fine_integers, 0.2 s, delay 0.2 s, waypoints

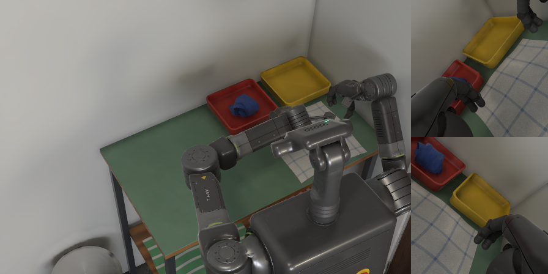R 489 -421 83, 6 1 -100, 99 10 6, 52, tips 15 13 125, 24 80 125, 6 80 125, -10 41 65, -22 39 59. L 477 -219 83, 5 -1 -100, -95 32 -5, 52, tips 15 -14 125, 24 -80 125, 7 -81 125, -10 -40 66, -22 -39 59. Base. Camera -581 574 1588, 58 -29 -76, -45 -89 -1
48856,-42114,8295,20869,22993,720,5249,1455,1285,12453,2389,8036,12512,611,8032,12501,-995,4066,6548,-2169,3929,5947,47727,-21936,8326,-18068,25244,-560,5186,1501,-1352,12457,2382,-8023,12538,654,-8053,12519,-1004,-4001,6611,-2166,-3939,5918,0,0,0

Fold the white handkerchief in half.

48415,-42629,8247,20988,22927,575,5287,1461,1295,12455,2387,7981,12491,606,8092,12493,-997,4068,6536,-2073,3971,5857,47822,-22557,8294,-18171,25253,-647,5201,1511,-1328,12457,2380,-8041,12539,650,-8059,12515,-1006,-4004,6625,-2095,-3965,5837,8,64,4
